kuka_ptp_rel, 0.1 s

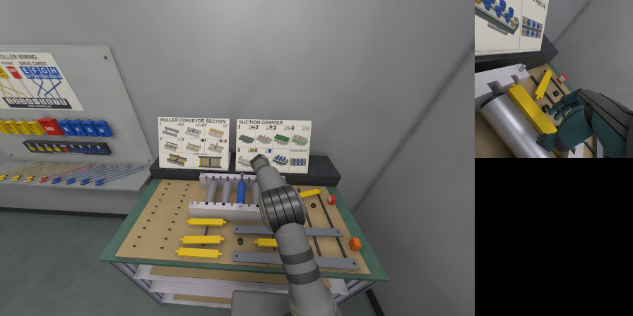R joints -27 43 -23 77 -23 67 105, 561 0 120, 0 0 -100, 10 -100 0, 35, tips 13 16 104, 18 64 106, 3 64 105. Torso joints 578. Base. Camera 27 164 715, 80 5 -60, 6 -100 0

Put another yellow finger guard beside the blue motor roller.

PTP_REL {A1 -2.34, A2 -2.85, A3 0.45, A4 3.45, A5 -1.56, A6 -1.27, A7 -0.51}
GRIP(42.4)
